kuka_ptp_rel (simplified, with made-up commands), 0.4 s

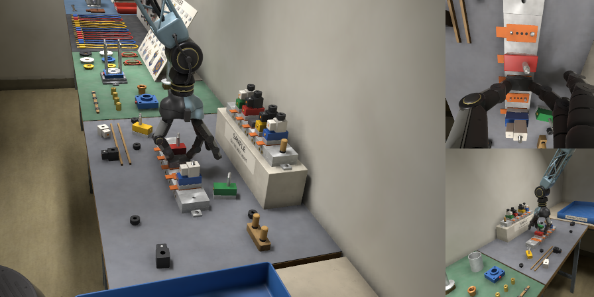R joints 38 41 8 107 -11 32 0, 603 -341 74, 0 -1 -100, 92 -38 1, 34, tips 0 -28 176, 30 95 176, 0 29 179, -30 101 174. Torso joints 530. Camera -73 -1199 681, 62 63 -47, 74 -66 9

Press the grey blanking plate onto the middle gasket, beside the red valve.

PTP_REL {A1 -0.14, A2 0.84, A3 -0.21, A4 -0.17, A5 -0.10, A6 -0.64, A7 0.07}
GRIP(19.3)
